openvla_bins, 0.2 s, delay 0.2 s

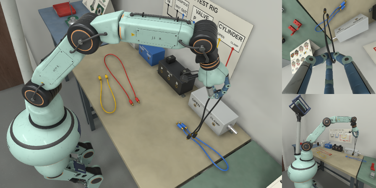R 271 0 772, 39 62 68, 51 -76 40, 0, tips 0 -6 146, 6 4 147, -5 4 147. Base. Camera 924, 2 -68 -73

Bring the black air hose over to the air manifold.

128 128 128 128 128 128 2 128 128 128 128 128 128 128 128 128 128 128 128
